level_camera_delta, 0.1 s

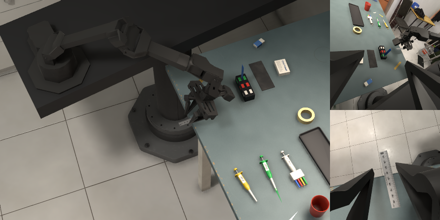R 2 1603 978, -44 88 -18, -37 1 93, 36. L 322 1341 1332, -25 49 -83, -95 -27 13, 66. Camera 1630, -4 85 53, 100 5 0

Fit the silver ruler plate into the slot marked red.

R502506501500499499496 L500500500500500500500
